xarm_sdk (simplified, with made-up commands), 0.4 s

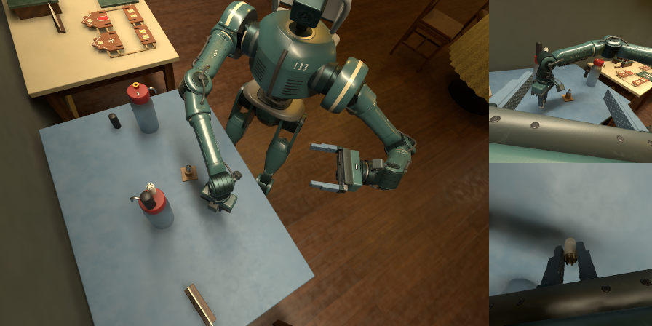R 545 48 927, 0 0 -100, -7 100 0, 19. L 375 244 1201, 38 -92 -9, -93 -38 -2, 110. Base. Camera 783 152 1768, -46 -12 -88, -50 85 15
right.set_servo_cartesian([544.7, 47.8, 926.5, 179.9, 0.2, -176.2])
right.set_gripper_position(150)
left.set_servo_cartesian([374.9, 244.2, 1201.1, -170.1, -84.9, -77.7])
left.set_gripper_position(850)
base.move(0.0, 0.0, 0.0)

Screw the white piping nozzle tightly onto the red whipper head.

right.set_servo_cartesian([545.1, 47.7, 926.3, 179.9, 0.1, -176.2])
right.set_gripper_position(95)
left.set_servo_cartesian([375.5, 244.1, 1200.9, -170.5, -84.9, -77.2])
base.move(-48.6, -58.6, 0.4)
